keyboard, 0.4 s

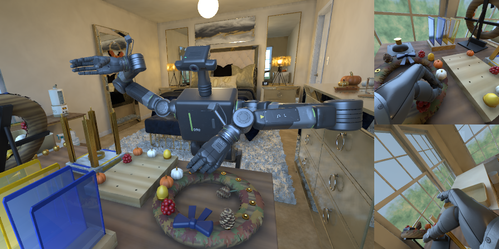R -386 -40 749, -33 18 -93, -94 -15 30, 96, tips 15 -12 123, 21 106 124, 4 106 125, -13 107 122, -28 104 102. L 3 302 551, -58 76 28, 43 0 90, 0, tips 14 -41 124, 23 -49 125, 6 -50 125, -10 -41 60, -21 -40 55. Base. Camera 357, -1 27 96, 100 4 0

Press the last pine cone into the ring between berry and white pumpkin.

L> f2
